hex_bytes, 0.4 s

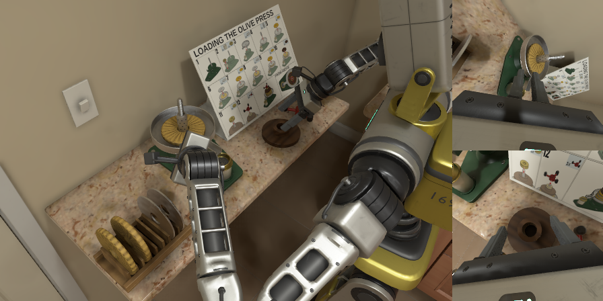R 173 753 890, -64 77 0, 1 0 100, 84. L -109 632 620, -28 58 77, 34 -69 64, 16. Base. Camera 827, -1 71 70, 100 1 0

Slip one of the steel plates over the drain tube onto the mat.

8008008008008008003B68396706AAA2F726AA2DB7800800800
